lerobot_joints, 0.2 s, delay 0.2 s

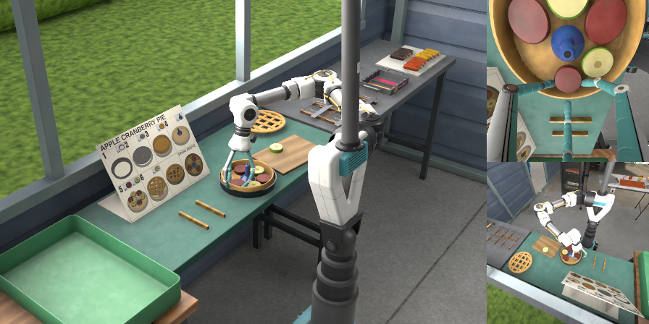R joints 96 40 -96 104 -84 72 92, 492 -23 37, 0 26 -97, -87 47 13, 55, tips 0 -36 199, 32 19 199, -25 14 198. Torso joints 278. Base. Camera -766 1474 1355, 53 -66 -53, -78 -63 0
{"j1.pos": 96.4, "j2.pos": 40.4, "j3.pos": -95.8, "j4.pos": 104.3, "j5.pos": -84.1, "j6.pos": 71.5, "j7.pos": 91.9, "grip.pos": 31, "thumb_x.pos": 0.0, "thumb_y.pos": -35.7, "thumb_z.pos": 198.9, "index_x.pos": 31.7, "index_y.pos": 18.6, "index_z.pos": 199.3, "middle_x.pos": -24.9, "middle_y.pos": 14.4, "middle_z.pos": 198.0, "t1.pos": 277.8, "forward.pos": 0.0, "left.pos": 0.0, "turn_left.pos": 0.0}

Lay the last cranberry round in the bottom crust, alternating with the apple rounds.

{"j1.pos": 96.0, "j2.pos": 40.4, "j3.pos": -96.1, "j4.pos": 104.2, "j5.pos": -84.7, "j6.pos": 71.1, "j7.pos": 91.9, "grip.pos": 31, "thumb_x.pos": 0.0, "thumb_y.pos": -36.8, "thumb_z.pos": 199.0, "index_x.pos": 32.7, "index_y.pos": 18.7, "index_z.pos": 199.3, "middle_x.pos": -24.9, "middle_y.pos": 14.7, "middle_z.pos": 197.8, "t1.pos": 277.8, "forward.pos": 0.0, "left.pos": 0.0, "turn_left.pos": 0.0}
